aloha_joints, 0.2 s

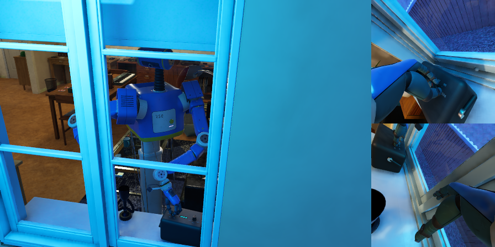R joints -50 53 10 128 37 -37 17, 288 -424 220, 0 0 -100, 100 0 0, 96, tips 15 -12 123, 21 106 124, 4 106 125. L joints 60 1 -90 72 25 -89 119, 489 -130 170, 1 0 -100, -91 -41 -1, 11, tips 17 -33 124, 22 -57 124, 4 -61 125. Torso joints 833. Camera 1534 -682 1202, -79 46 -39, 49 87 4
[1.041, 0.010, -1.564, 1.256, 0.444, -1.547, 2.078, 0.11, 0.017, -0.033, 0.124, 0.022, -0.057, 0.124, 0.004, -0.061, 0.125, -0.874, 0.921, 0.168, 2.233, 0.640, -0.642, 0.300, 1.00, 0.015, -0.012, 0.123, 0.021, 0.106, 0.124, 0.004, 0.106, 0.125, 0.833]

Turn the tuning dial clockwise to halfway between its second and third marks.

[1.061, 0.077, -1.603, 1.346, 0.428, -1.441, 1.969, 0.00, 0.015, -0.048, 0.119, 0.021, -0.052, 0.122, 0.004, -0.052, 0.122, -0.874, 0.920, 0.168, 2.235, 0.639, -0.644, 0.300, 1.00, 0.015, -0.012, 0.123, 0.021, 0.106, 0.124, 0.004, 0.106, 0.125, 0.833]
